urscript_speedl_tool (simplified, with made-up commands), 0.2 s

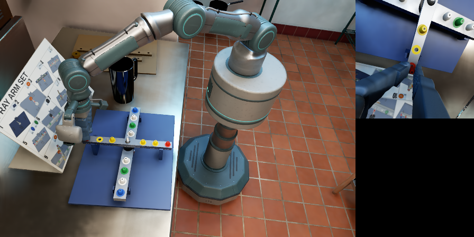R -250 768 544, -1 99 -13, -3 -13 -99, 13. Base. Camera 1777, 7 76 64, 100 -10 0

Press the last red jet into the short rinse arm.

speedl(in_tool([0.001, -0.003, 0.021, -0.02, -0.01, -0.03]), a=5)
rq_move(248)
set_base([0.000, 0.000, 0.00])
